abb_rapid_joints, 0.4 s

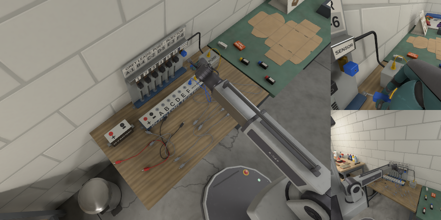R joints -6 88 182 -35 -54 99, 858 5 1006, 50 20 -84, 35 -94 -2, 0, tips 17 39 122, 16 62 122, 7 33 70, -8 28 64, -17 31 57. Torso joints 696. Base. Camera 305 491 1949, 38 -20 -90, -50 -87 -2
MoveAbsJ [-5.5,87.7,181.8,-34.7,-53.5,98.9], vmax, fine, tool0;
g_MoveTo 0.0;
Set_thumb [17.0,38.6,121.6];
Set_index [15.8,61.9,122.1];
Set_middle [7.1,32.9,70.3];
Set_ring [-8.2,28.4,64.1];
Set_little [-17.3,31.3,56.6];
Set_torso [695.8];
Set_base [0.0,0.0,0.0];

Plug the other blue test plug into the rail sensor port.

MoveAbsJ [-5.1,87.4,244.8,-39.4,-58.2,106.8], vmax, fine, tool0;
g_MoveTo 0.6;
Set_thumb [19.0,53.6,115.6];
Set_index [18.8,45.9,118.1];
Set_middle [7.1,33.0,70.1];
Set_ring [-8.6,28.5,62.8];
Set_little [-16.4,31.2,57.7];
Set_base [0.0,0.1,0.0];
